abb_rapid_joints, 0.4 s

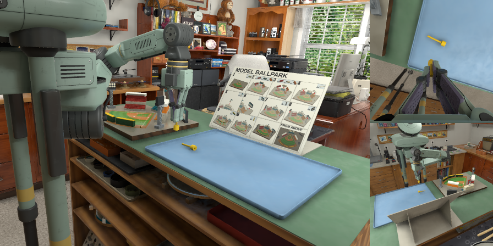R joints -58 106 54 131 53 103 -102, 502 -67 130, 0 -1 -100, 33 -94 1, 4. Torso joints 608. Base. Camera -66 -699 349, 67 69 -27, 73 -68 5
MoveAbsJ [-58.1,106.2,54.1,130.8,53.3,103.5,-102.0], vmax, fine, tool0;
g_MoveTo 4.4;
Set_torso [608.1];
Set_base [0.0,0.0,0.0];

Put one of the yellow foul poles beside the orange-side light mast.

MoveAbsJ [-80.1,108.0,53.9,127.5,52.9,104.8,-92.2], vmax, fine, tool0;
g_MoveTo 0.3;
Set_base [0.0,-0.1,0.0];
